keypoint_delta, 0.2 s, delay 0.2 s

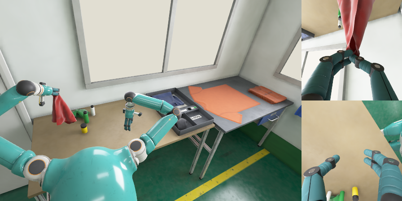R -84 775 838, 0 100 -1, -19 -1 -98, 59, tips 0 -39 145, 12 37 147, -12 38 147. L -541 542 834, -1 58 81, -100 0 -1, 0, tips 0 3 141, 12 -6 144, -12 -7 145. Base. Camera 1727, 5 55 83, 100 -8 0

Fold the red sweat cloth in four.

R500500500501500504499500495t500500500i500500500m500500500 L546495499507482512507482510t500487492i500512494m500513494 B500500500
